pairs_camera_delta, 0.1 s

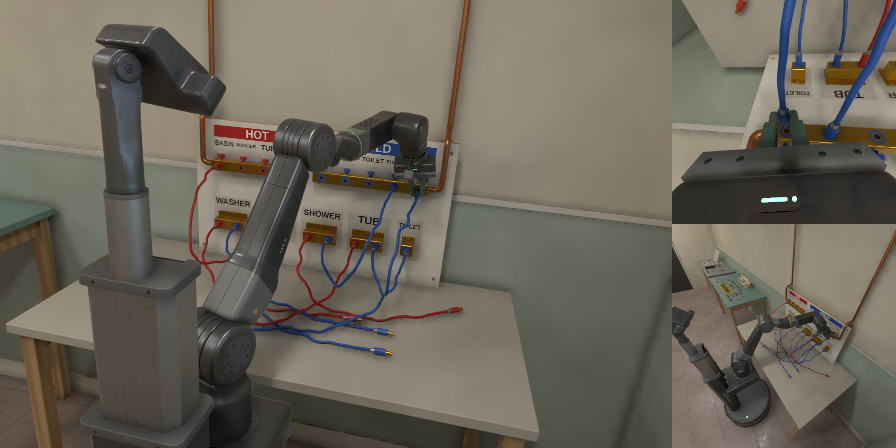R 234 -94 1465, 19 66 73, -97 1 24, 16. Base. Camera 1531, 6 -94 -34

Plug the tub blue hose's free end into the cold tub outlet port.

position x=+0 y=-1 z=+1 rotation rx=-0.5 ry=-0.1 rz=+0.1 grip=-16 | base forward=+0 left=+0 turn_left=+0.0
